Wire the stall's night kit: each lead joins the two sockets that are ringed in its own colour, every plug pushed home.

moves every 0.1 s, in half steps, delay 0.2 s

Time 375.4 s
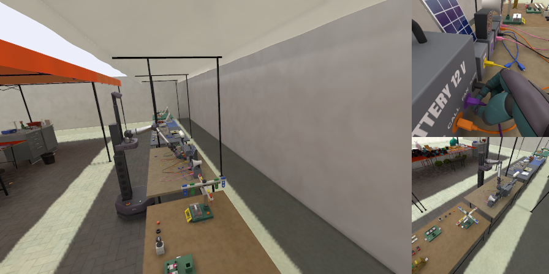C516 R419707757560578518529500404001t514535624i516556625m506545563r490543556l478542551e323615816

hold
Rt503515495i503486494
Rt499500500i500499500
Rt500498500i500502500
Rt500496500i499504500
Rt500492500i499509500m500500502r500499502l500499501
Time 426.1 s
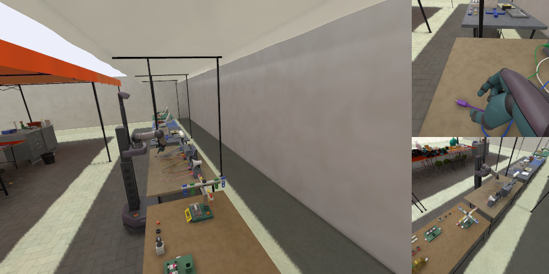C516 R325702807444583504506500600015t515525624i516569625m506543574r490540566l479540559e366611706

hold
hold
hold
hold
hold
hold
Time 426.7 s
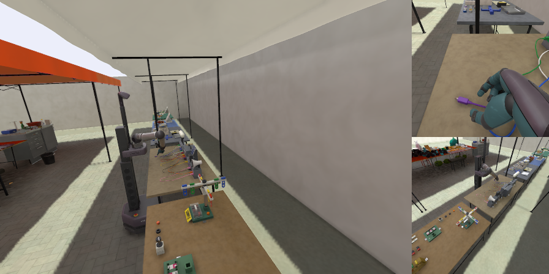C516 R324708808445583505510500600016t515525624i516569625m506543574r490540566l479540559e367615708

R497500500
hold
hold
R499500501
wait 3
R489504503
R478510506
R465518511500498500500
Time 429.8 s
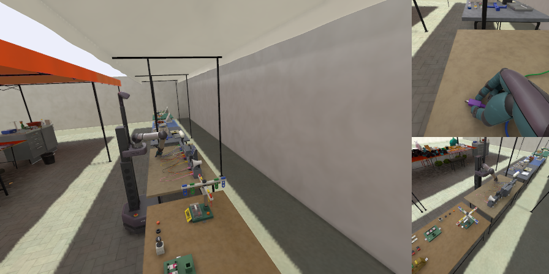C516 R315716811444583504508500600003t516532624i516557626m506544574r490540566l479540559e372619719

Rt502524490i505476487r500500497l500500497
Rt501521492i503481491m500500497
Rt500512497i501489496m500500497r500500497
Rm500500497r500500497l501501498
R499494499t501511497m500500497l501501498
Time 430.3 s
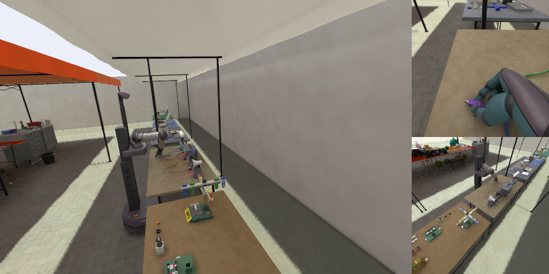C516 R315716811444583504508500600001t516533624i517555625m506544571r490540563l478540556e372619719

R501482496m500500497r500500497l501501498
R504472487500494500500m500500497l500500498
R510468471500486500500m500500497r500501497l500500498
R513472457500474500500
R517480444500466500500m500500497r500501498l500501498
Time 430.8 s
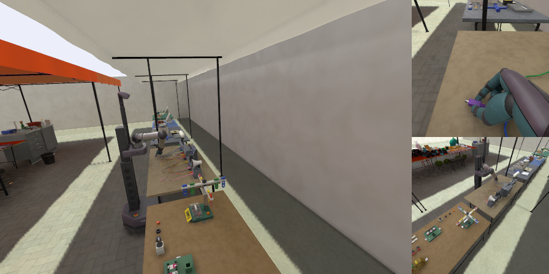C516 R316713810444583503506500600001t515533624i516555625m506544566r490540559l479541553e371617717

R518488440500462500500
R518492437500460500500t501513496i502487495m500501498r500501499
R516494436500458500500t501511496i502488495
R516496436500458500500r500502499
R519496436500458500500t502513496i502487495
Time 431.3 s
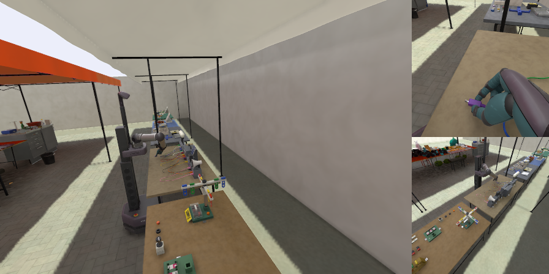C516 R319710798446583490481500598002t515533624i516555625m506545563r490541557l478541551e367620705

R524496434500458500500t502512496i502489496
R528496430500458500500t502513496i502488495
R532494428499458501500t502516495i503485494
R539492427499458501500t502514496i503486495e494496486
R544490424497458500500t502513496i502488495
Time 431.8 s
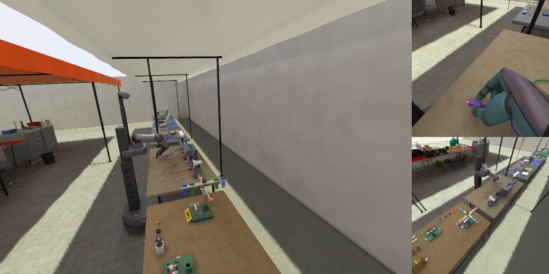C516 R325709783451583474452500588002t516533624i516555625m506545563r490543556l478541551e364621699

R550488421499458499500t502515495i502484493
R554488416499458499500t502518494i502481492
R558486415500458500500t503521492i503479490
R562484413500458500500t503523491i503477489
R564484412500458500500t504526489i504474487e494482497
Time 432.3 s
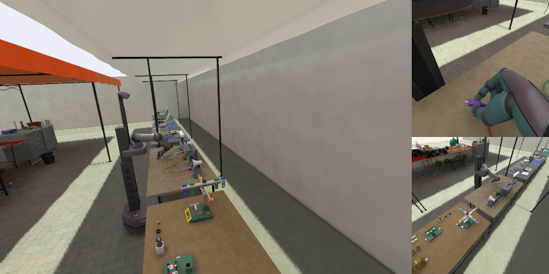C516 R336707766462583460428500569001t516534624i518555625m506545563r490543556l478541551e363619697

R562484413497460500500e493482493
R562486413497460500500i505475487
R563486416499458499500
R564486417499458499500
R566486422499458499500
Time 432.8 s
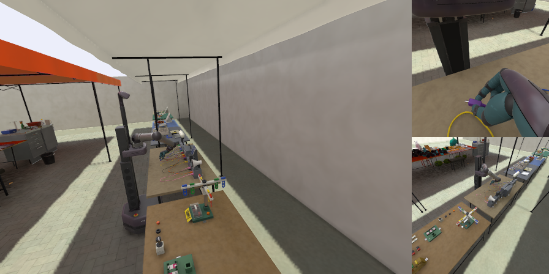C516 R350704747475583450411500545001t516534624i516555625m506545563r490543556l478541551e361614695

R566486424499458501500
R566488430499458501500e500488506
R566488433500458500500e500490506
R567488437499458499500e500484508
R569488439499458499500e504466523
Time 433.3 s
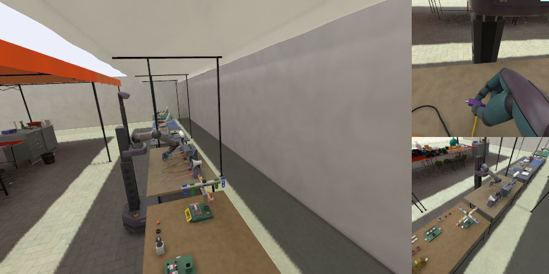C516 R365701730491583445401500515001t516534624i516555625m506545563r490543556l478541551e361610696

R569490441499458499500t503518494i503481492e504462525
R568490443499460499500t503515495i503484494
R563490444499462499500t503510497i500488496
R557490452499466499500i497488495
R544492462500474500500t503511497
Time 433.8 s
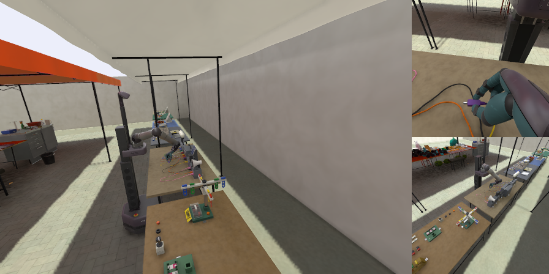C516 R381699717508583445401500485001t516534624i521555626m506545563r490543556l478541551e361604699

R529496475500482500500i501488495
hold
R503498494
R499498499
hold
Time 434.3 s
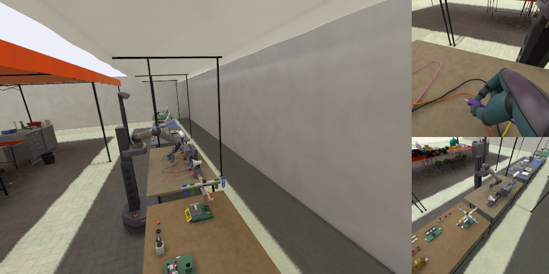C516 R389699711517583447405500470002t517533624i517555625m506545563r490543556l478541551e360602700

hold
R514498497
R528498494500498500500
R538500489500488500500
R538500486500478500500
R532500483499466499500
R528500482499458499500
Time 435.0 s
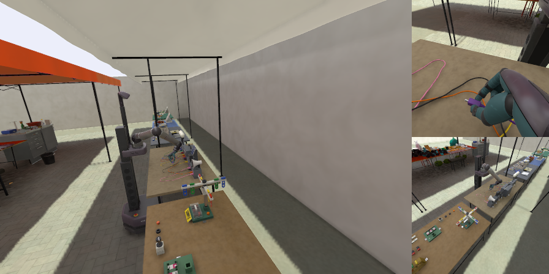C516 R393698710518583447405500468002t517533624i516555625m506545563r490543556l478541551e361603701

R522500482500454500500
R521500484500454500500e487484488
R519500482500454500500
R521500481500454500500t500512496i502489496
R519500480500452500500
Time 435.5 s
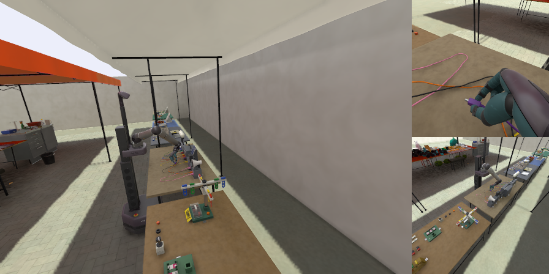C516 R400699707532583454418500442002t518533624i516555625m506545563r490543556l478541551e360600701

R521502481500452500500
R521500481500452497500
R522500480500454497500
R519500480500454500500
R522500480500454500500
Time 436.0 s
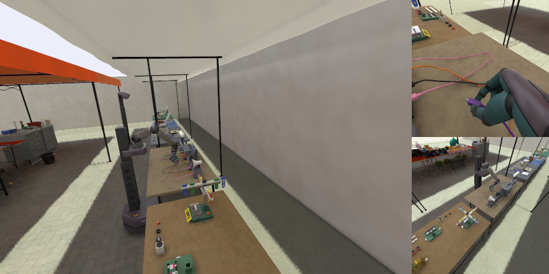C516 R406699703546583468443500418002t517533624i517555625m506545563r490543556l478541551e356595698

R522500480500452500500
R522500480500452500500e469484471
R522500480500452500500
R522502480500454500500t500515495i502486494
R522500480500454500500t500512496i501489496
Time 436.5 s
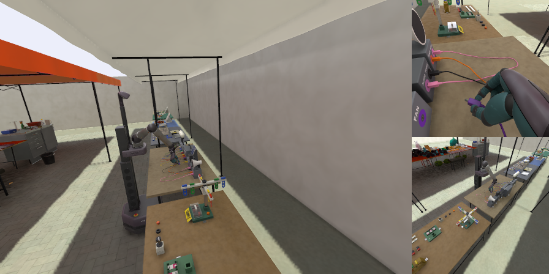C516 R411700699554583486475500403002t517533624i517555625m506545563r490543556l478541551e351591694

R523500481499454499500
R523500481499452499500t500513496i502488496
R526500486501452499500t500516495i503485494
R530502501500454500500t500519493i503482492
R536504517500460500500t500521492i503479490e490510482
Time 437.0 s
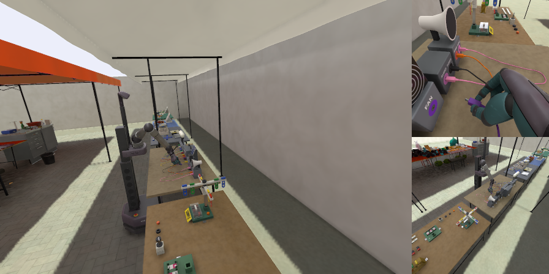C516 R417700696556583505509500400002t517533624i516555626m506545563r490543556l478541551e344588688

R546514530500470500500t501519493i504481492
R552524530501482499500t500511496i502489496
R549526524
R537522516
R520512508
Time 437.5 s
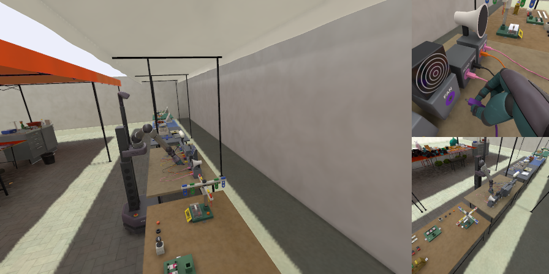C516 R425703699552583520535500406002t517533624i516555625m506545563r490543556l478541551e344591685

R507506504
hold
hold
hold
R497498500
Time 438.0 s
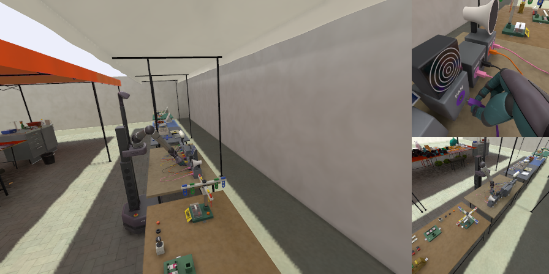C516 R430706701552583520536500407002t517533624i516555625m506545563r490543556l478541551e347595686

hold
hold
R496496502
Rt499512497
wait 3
R506500503500502500500
R510500504500506500500
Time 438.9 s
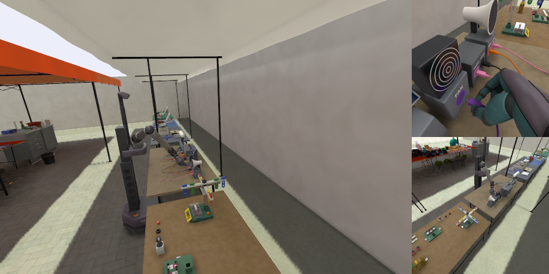C516 R430706702552583520536500407002t516533624i516555625m506545563r490543556l478541551e347594687

R513502507
R511500505
R510498504
R509498503
R507498504
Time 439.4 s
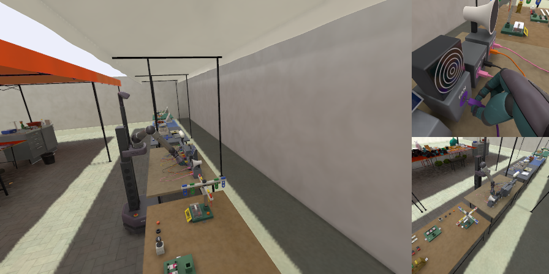C516 R432706702553583519534500406002t516533624i516555625m506545563r490543556l478541551e349595688

R509498505
R510498507t501515495i503486494
R510498507t502517494i503483493
R509498508t503520492i503480491
Rt505522492i504477490
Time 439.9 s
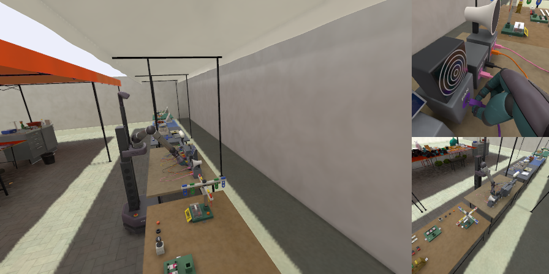C516 R434706702553583519533500406002t514533624i516556625m506545563r490543556l478541551e350595689

Rt505524490i504474487
Rt505524490i502473486
hold
hold
R507498513t506526488i506472485
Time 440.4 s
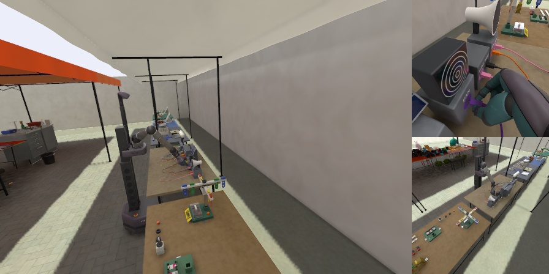C516 R435706702553583519533500406000t514535623i516556625m506545563r490543556l478541551e350595689

R509496517t506527488i506471485
R513500518
R515502519i506471485
R518504519
R516500518
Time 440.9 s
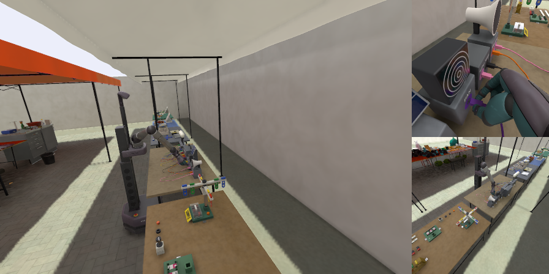C516 R435706703553583518533500405000t514535623i516556625m506545563r490543556l478541551e351595690

hold
Rt504526488i506470484
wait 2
R503498506
R496498496
R494498495
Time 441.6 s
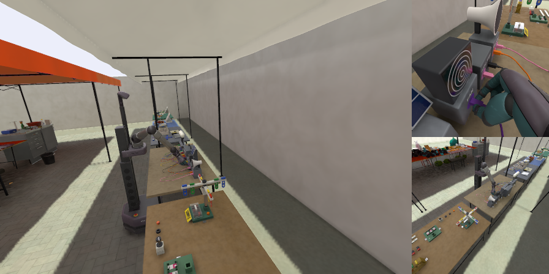C516 R436706704553583518532500405000t514535623i516556625m506545563r490543556l478541551e352596691

hold
R497498500
hold
R499498501500500500500
Rt502528488i506472485
hold
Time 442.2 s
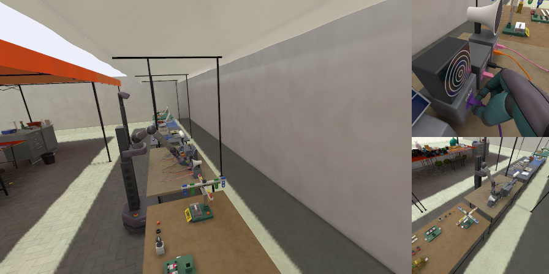C516 R435706703553583519533500406001t516534623i516555625m506545563r490543556l478541551e351596690

Rt501525490i505474488
Rt500513496i502487495
Rt500501500i500501500
Rt501498500i500502500
Rt500497500i499504500
Rt500491500i499512500m500500502r500499502l500499501
Rt499486500i499515500m500500504r500497503l501497503
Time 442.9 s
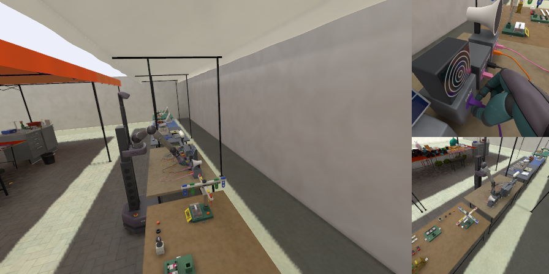C516 R435706703553583519533500406004t516532624i516557626m506545563r490543556l478541551e351595690

Rt500492500i500511500m500499504r500498506l501498505
Rt500497500i500505500m500499507r500499504l500499503
Rm500500506l500500502
Rm500500506r500500502l500501503
R493492499m500499503
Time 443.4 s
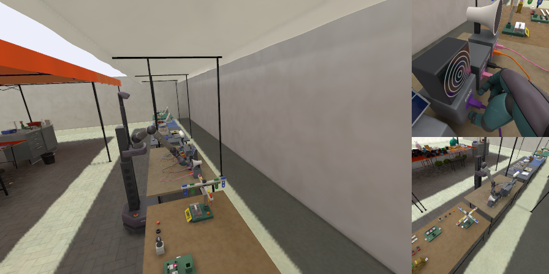C516 R435706703553583519533500406022t515521624i515572626m506544569r490541561l478539555e351595690

R486480498m500500502r500500502e486486492
R473460494m500500501r500500502l500500501
R460442490
R443428485r500500502l500499501
R427418481
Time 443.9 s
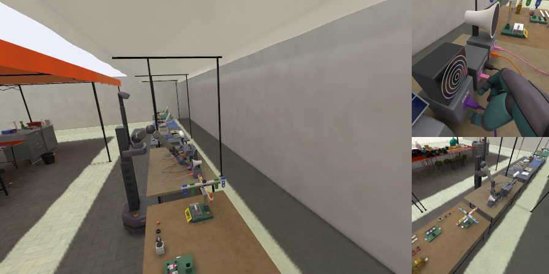C516 R433702702553583519533500406021t515521624i515572626m506544574r490540564l478540558e349593689

R413414476
R406412475e404408506
R409418477e403414513
R417426480l501500500e409422518
R432438482
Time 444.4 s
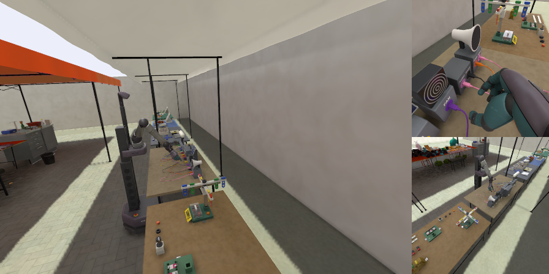C516 R417685698553583519533500406021t515521624i515572626m506544574r490540566l478539559e333575689

R447452486
R464468491
hold
R493492499
hold
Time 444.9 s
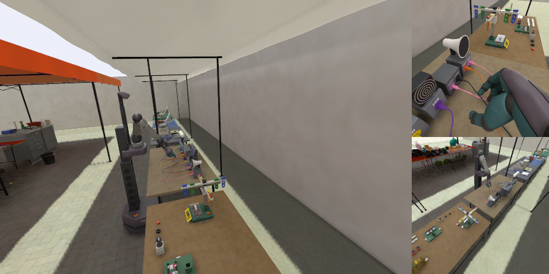C516 R404674694553583519533500406021t515521624i515572626m506544574r490540566l479539559e318562693

hold
hold
hold
hold
R500500500
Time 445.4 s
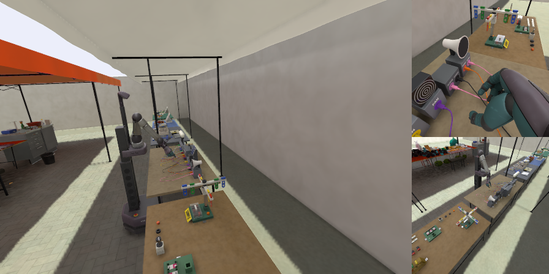C516 R404673694553583519533500406021t515521624i515572626m506544574r490540566l479539559e317561694

hold
hold
hold
hold
hold
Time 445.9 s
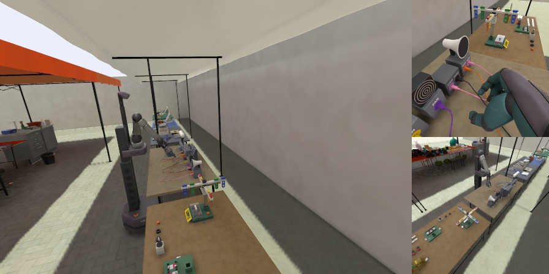C516 R404673694553583519533500406021t515521624i515572626m506544574r490540566l479539559e317561694

done
